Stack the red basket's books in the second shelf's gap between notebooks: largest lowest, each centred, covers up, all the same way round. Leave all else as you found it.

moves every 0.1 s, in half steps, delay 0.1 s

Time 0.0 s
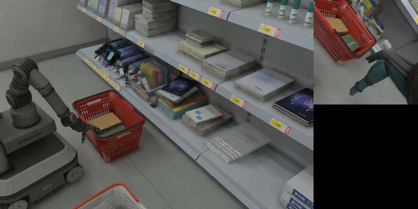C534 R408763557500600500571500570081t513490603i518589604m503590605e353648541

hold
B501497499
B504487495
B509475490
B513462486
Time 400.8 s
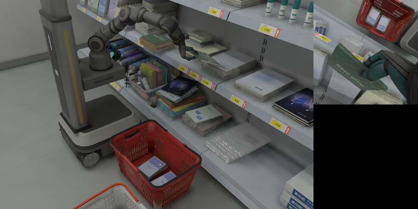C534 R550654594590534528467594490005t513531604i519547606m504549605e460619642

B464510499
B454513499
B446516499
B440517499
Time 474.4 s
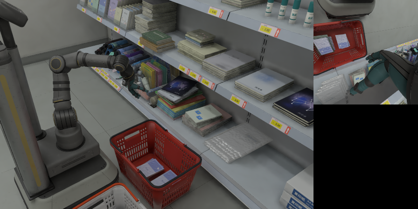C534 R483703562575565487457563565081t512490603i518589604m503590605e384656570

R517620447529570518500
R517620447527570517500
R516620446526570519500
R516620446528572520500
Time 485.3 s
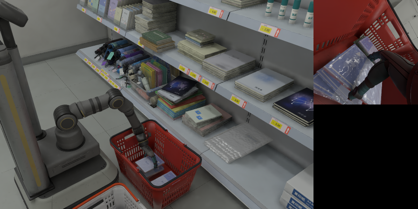C534 R490820564498600493562496422081t513482599i518595601m503595603e446704563

R498554503
R500546500
R500536500
R500522500
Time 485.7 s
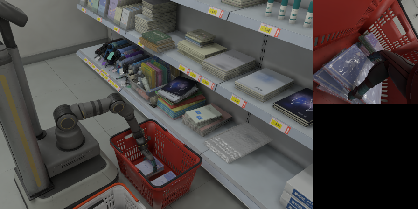C534 R490828565497600493562496422081t513482599i518595601m503595603e446711564

hold
hold
hold
R500502500500500500500t500520506i500488504m501493502
Rt500506502i500496501m500498500
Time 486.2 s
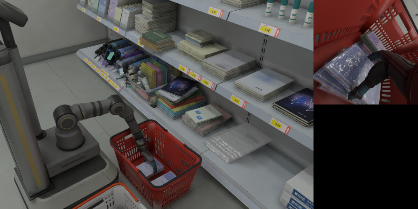C534 R490829565498600493562496422081t513482599i518595601m503595603e446713565

Rt500499500i500501500m500500499
Rt500499499i500501499m500501499
Rt499498499i500501499m500501499
Rt499498499i500501499m500502499
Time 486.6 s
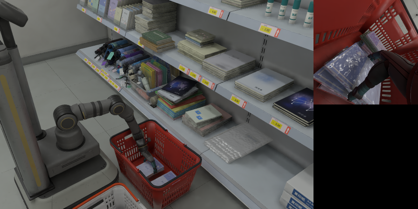C534 R490829565498600493562496422081t513479598i517597600m503597601e446713565

Rt500495496i500508494m500506496
Rt500491491i500512490m500509493
Rt499493493i500513487
Rt500498498i500506494
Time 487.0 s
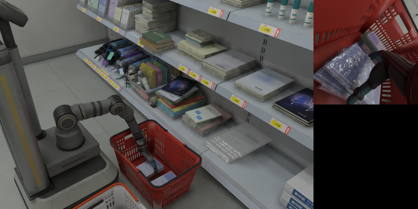C534 R490829565498600493562496422081t512471591i517609591m503605595e446713565

R500496500i500499500m500502499
R500482500
R500466500
R500450500
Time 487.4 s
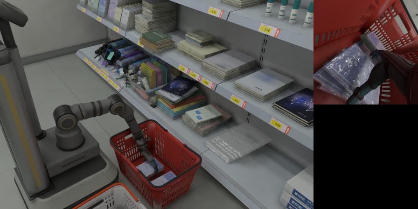C534 R490827565498600493562496422081t513472593i517606593m503607594e446711565

R501440498
R501438498e500444488
R500444500
R500460500
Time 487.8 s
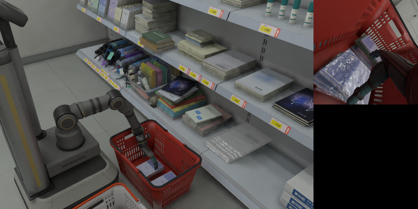C534 R490818565498600493562496422081t513472593i517606593m503607594e446702564

hold
hold
hold
hold
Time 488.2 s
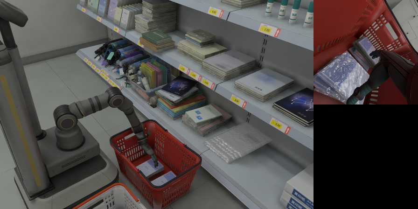C534 R490815565498600493562496422081t513472593i517606593m503607594e446700563

R508486488t500499499i500501499m500501499
R519476474
R540476445500502500500
R559486419500504500500
R576494397500506500500
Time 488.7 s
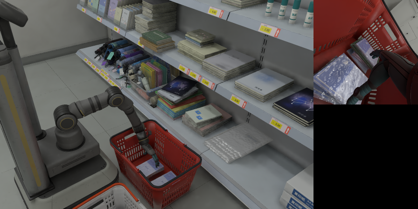C534 R494812560498600493562496422081t513471592i517607592m503608593e447697559

R583498385e526518434
R586498381500504500500e526524426
R580498387500504500500
R568490406500504500500
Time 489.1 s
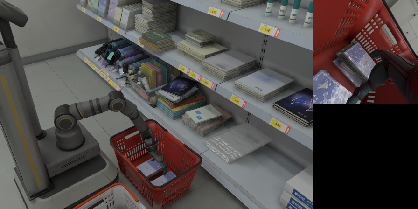C534 R507812543497600493560496420081t513471592i517607592m503608593e451700549

R551484428
R533484457
hold
hold
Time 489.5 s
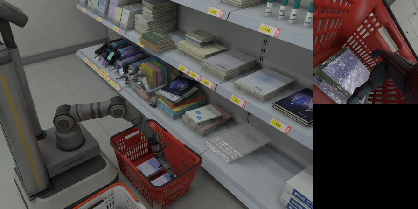C534 R515810532497600493559496419081t513471592i517607592m503608593e452702543

R501498498
hold
hold
R499518502t500502502i500498502m500497502
R499538502i500499501m500499501
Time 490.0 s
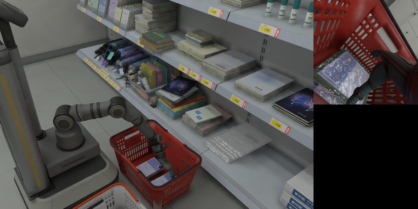C534 R515810531497600493559496419081t513472592i517607592m503607594e452702543

R499554502t500508505i500495503m500496501
R499558502t500501500i500498501m500499500
R500550500t500506503i500495503m500497501
R500540500t500498499i500501500m500501501
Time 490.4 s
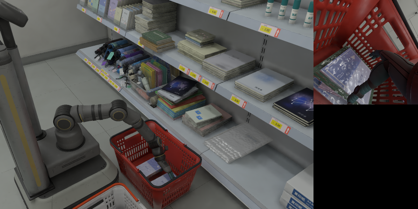C534 R515819531497600493559496419081t513476595i517603595m503604595e453710544

R500532500t500502501i500499501m500500501
R500528500t500496498i501502499m500501500
hold
R500510500
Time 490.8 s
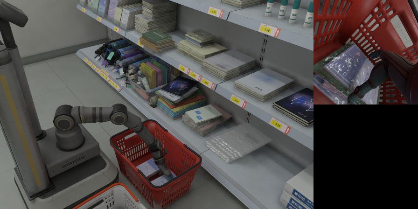C534 R515823531497600493559496419081t513476595i518603595m503605596e453715544

Rt500499499
Rt500502501i500498502m500497502
Rt500507505i500492506m500492506
Rt500511507i500488508m500488508
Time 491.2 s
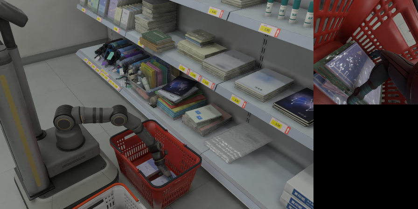C534 R515824531497600493559496419081t513475595i518603596m503603597e453715544

Rt500510506i500487508m500488507
Rt500504503i500494503m500491504
Rt500503500i499493502m500498499
Rt501513504i499488503m500496499
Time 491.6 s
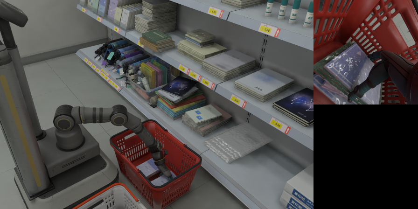C534 R515824531497600493559496419081t513479599i518596601m503595603e453715545

Rt501522506i499483504m500494500
Rm500493501
Rt500522506i500481506m500491503
hold
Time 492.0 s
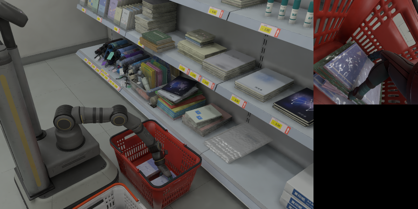C534 R515824531497600493559496419081t513482599i518595601m503595602e453715545

Rm500490502
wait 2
R500490500
R499480502
R494468510
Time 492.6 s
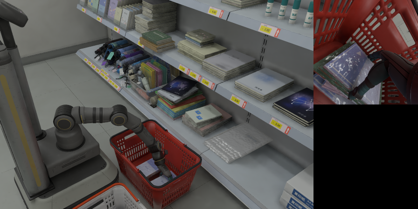C534 R515823531497600493559496419081t513482599i518595601m503595603e453714545

R484464521
R469470542e495456518
R456480562500498500500
R444490576
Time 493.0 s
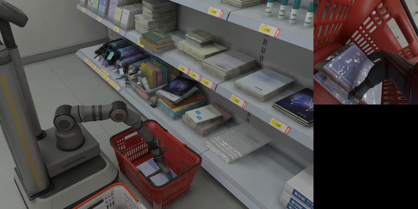C534 R512819535497600493559496419081t513482599i518595602m503595603e452707547

R440494583500496500500
R437498583500496500500
R439498584500496500500
R438498586500496500500e482486546
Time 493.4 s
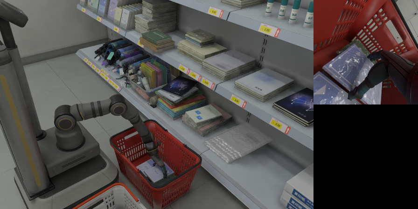C534 R502818548498600493560496420081t513482599i518595602m503595603e450703556

R439498584500496500500e482488543
R444506576500496500500e484500540
R453516562e486512536
R469532542t499522506i499482505e491526525
